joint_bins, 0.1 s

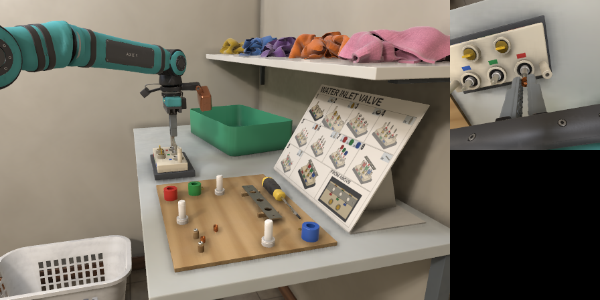R joints -25 23 75 0 82 44, 813 352 108, 0 0 -100, 32 95 0, 9. Camera 322 -680 376, 54 80 -28, 83 -56 -1

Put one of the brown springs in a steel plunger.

128 128 128 128 128 128 16
